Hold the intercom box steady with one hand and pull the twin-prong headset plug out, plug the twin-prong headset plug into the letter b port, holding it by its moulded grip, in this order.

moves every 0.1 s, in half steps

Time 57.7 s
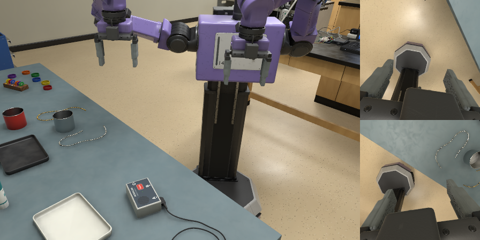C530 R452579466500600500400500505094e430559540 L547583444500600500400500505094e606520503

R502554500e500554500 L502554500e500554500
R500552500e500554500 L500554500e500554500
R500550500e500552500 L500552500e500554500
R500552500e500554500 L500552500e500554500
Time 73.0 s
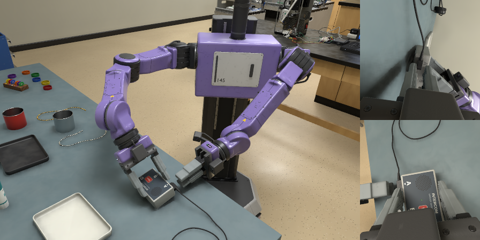C530 R486636392551579467423524441064e453591494 L501637399423524441481403485015e597579478

hold
hold
L491504492e503520494
L482506485502500498500e504536490
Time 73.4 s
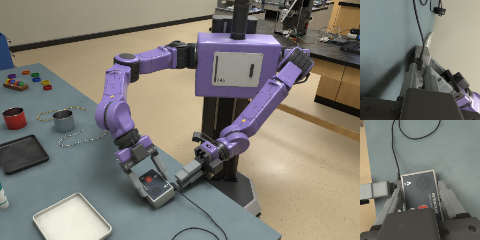C530 R486636392551579466423524441064e453591494 L500637398423524441481403485015e596580478

L479508480
L481508480
L484506485
L488506490
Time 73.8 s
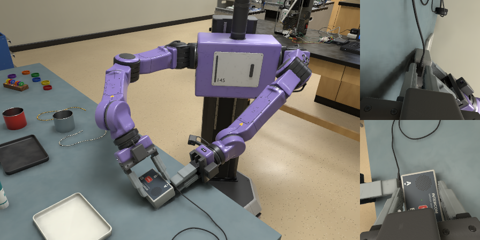C530 R486636392551579467423524441064e453591494 L497638395423525441480403485015e596587477

hold
hold
hold
L500500498
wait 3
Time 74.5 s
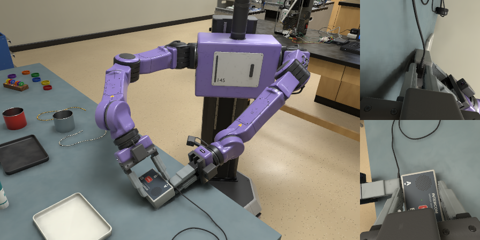C530 R486636392551579466423524441064e453591494 L496639395423525441480403485015e595588477

L500500500500500500485
hold
hold
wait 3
L502498500
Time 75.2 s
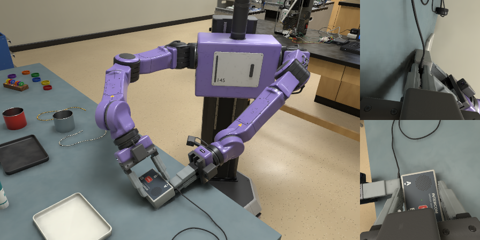C530 R486636392551579466423524441064e453591494 L496639395423525441480403485008e595588477

R498504500 L502498502
R498504498 L504498503
R496504497 L505498505
R494504497500500500500 L507496505
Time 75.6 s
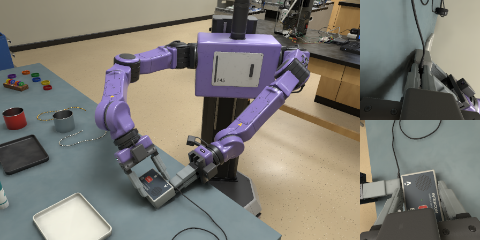C530 R486636392552579467424525440064e453591494 L497639395424525441480403485008e595588477

L509496506
L509496508
L511496508
L513496508
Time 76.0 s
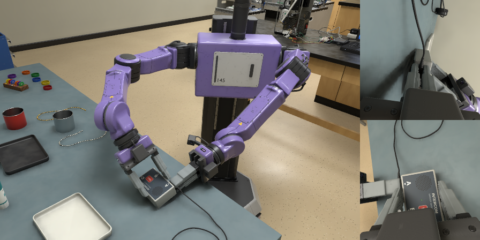C530 R487636392553579469425526440064e454591493 L497638395424525440480403484008e595586477

L514496511500502502500
L518494513
R489504494 L520494516
L517492519
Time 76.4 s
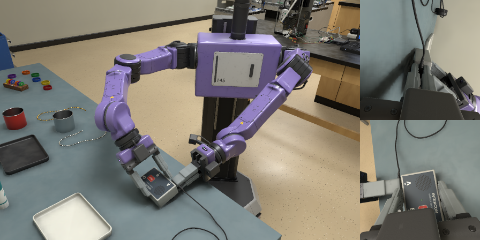C530 R488636393555578470426528439064e454592493 L498638396424525440480403484008e596585477

R485504491 L512492524
L500494536
L487494549e499470508
R490504490 L474496554e497478508
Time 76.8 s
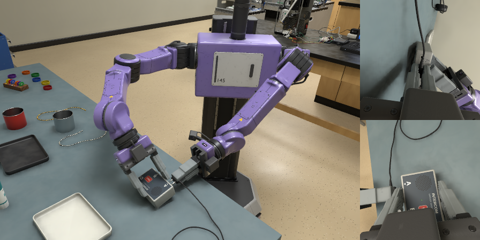C530 R486636392552579467424525440064e454591494 L498637402423525441481403485008e596580478

L468498543e489492506
L469502529e489502504
L475504518e491506503
L486502510e496506499
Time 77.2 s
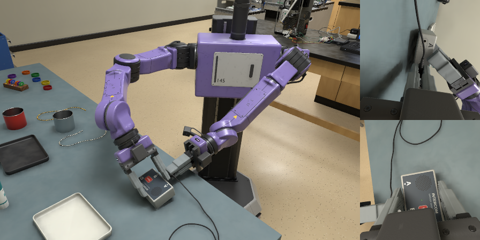C530 R486636392551579467423524441064e453591494 L493637406423525441481403485008e594579479

hold
L498500502
hold
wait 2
L498502500
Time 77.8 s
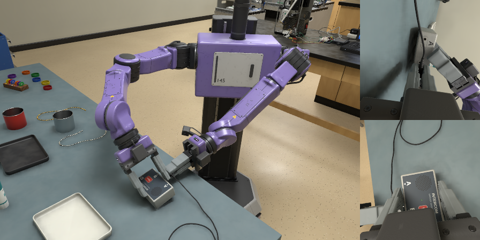C530 R486636392551579467423524441064e453591494 L493637407423525441481403485008e594580479

L496502497e503510496
L494504497e507514495
L495504495e505518493
L493502493
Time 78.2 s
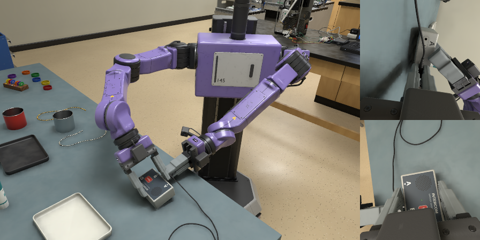C530 R486636392551579467423524441064e453591494 L492638406423525441481403485008e595582478

L493502493
L495502495
hold
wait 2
L495502495
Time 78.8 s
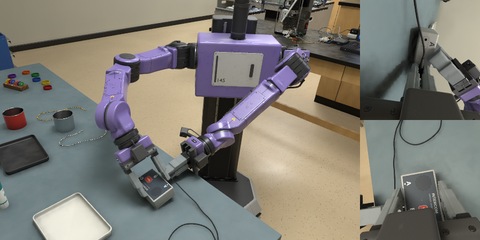C530 R486636392551579466423524441064e453591494 L491638406423525441481403485008e594583478

R502502502 L491504492
L490504490
R503502505 L490504490
R505502505 L490504490498500500500
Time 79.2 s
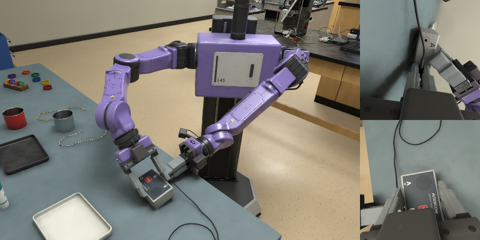C530 R486636392550579466423523440064e453591494 L490638405423525441481403485008e594585478

R507500505 L490504490
L490504488
R511500506 L490504488500498502500
hold
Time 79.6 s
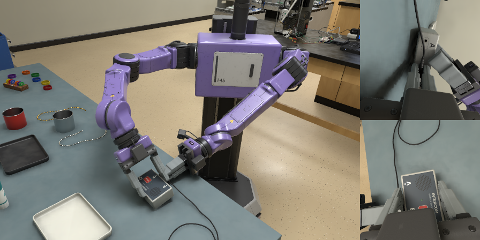C530 R485637392549580465423522440064e453591494 L489639404423524441481403485008e593587478

L494502491
hold
hold
hold
R509500506 L499500496
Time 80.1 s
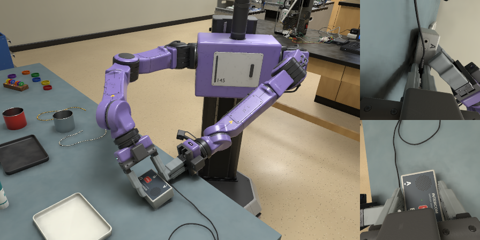C530 R485637392549580465423522440064e452591495 L488639404423524441481403486008e592587478

R508500503 L502498498500500498500
R504502501 L504498501
R500502498 L506498501
hold
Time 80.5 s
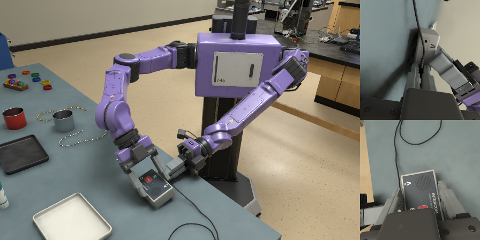C530 R486636392551579466423524440064e453591494 L489639404423525441480403485008e593586478

hold
hold
R498504500 L502500500500500500510
R500502500 L500500498500500500505
hold
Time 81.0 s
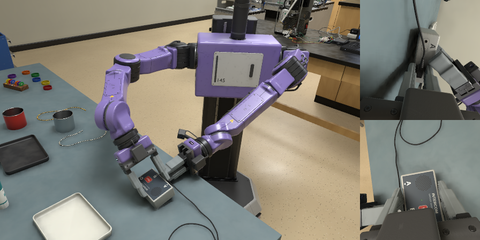C530 R486636392551579467423524440064e453591494 L489639404423525441480403485018e593586478

hold
L503500505
L511498508
L520494516
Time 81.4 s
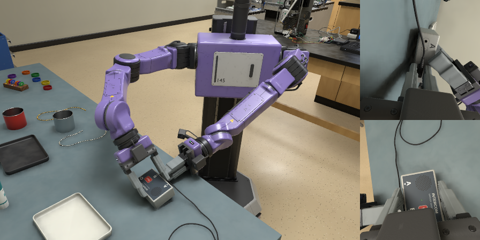C530 R486636392551579467423524440064e453591494 L490639405423525441480403485013e593585478

L529490521
R496502497499504504500 L536480529
R491502492495508507500 L539470531
R483504483491514515500 L539460531
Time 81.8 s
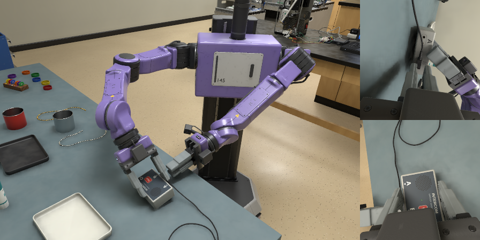C530 R485637391549580465422522441064e453591494 L495636409423525441480403485013e598577478

R478504478489520518500 L538454529
R474506473486524522500 L530452524
R474506473486524522500 L523452518
R478506478488520520500 L514460513
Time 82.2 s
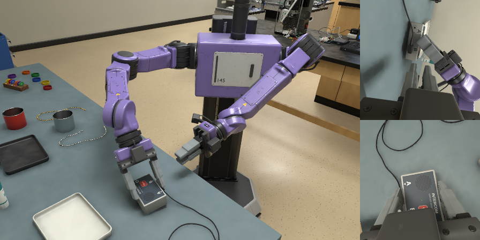C530 R481637387535581453414509450064e451590496 L501628413423525441480403485013e603567480

R483504483491514517500 L509472508
R492502488 L504484503
hold
R498500498500502502500
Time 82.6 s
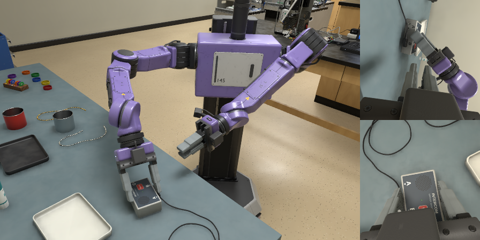C530 R479638385526582448410500456064e451589496 L502624414423525441480403485013e605564481

hold
hold
hold
R500500502500500500512
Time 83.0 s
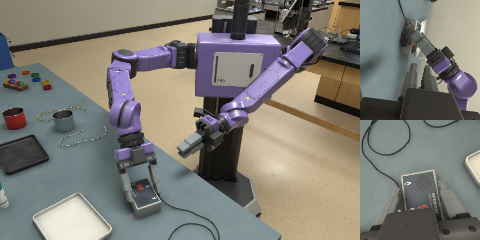C530 R479638385525582448410500456064e451588496 L502624414423525441480403485013e605564481

hold
hold
R502498500
R502494500
R502486500
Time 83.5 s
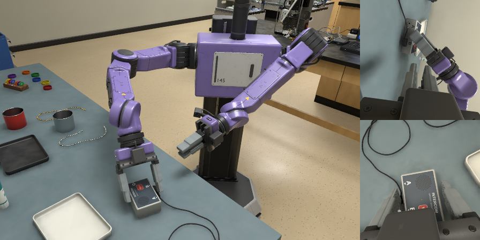C530 R479638385525582448410500456076e451588496 L502624414423525441480403485013e605564481

R500470502
R497450504
R494432509
R493420517
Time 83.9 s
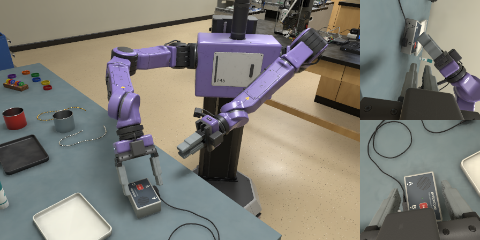C530 R479633385525582448410500456076e451585497 L502624414423525441480403485013e605564481

R492418521
R490428521
R491448517502500500500
R494472509
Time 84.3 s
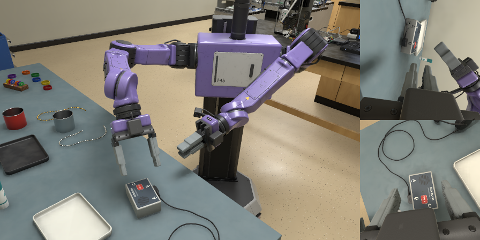C530 R477619389525582448410500456076e449581500 L502624414423525441480403485013e605564481

R499488504
hold
hold
hold
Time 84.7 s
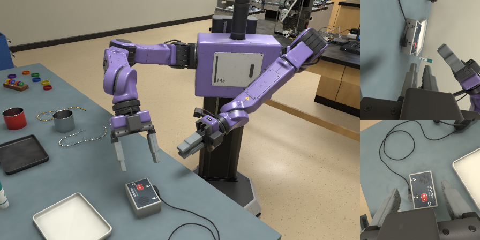C530 R477617389525582449410500456076e449580500 L502624414423525441480403485013e605564481

hold
R500500500
hold
hold
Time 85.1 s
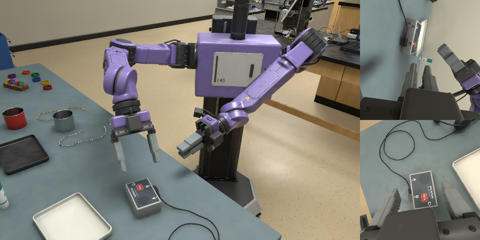C530 R477617389525582449410500456076e449580500 L502624414423525441480403485013e605564481

hold
hold
hold
hold
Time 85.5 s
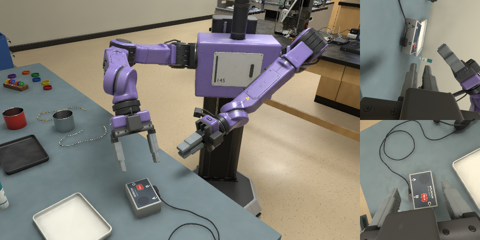C530 R477617389525582449410500456076e449580500 L502624414423525441480403485013e605564481

done
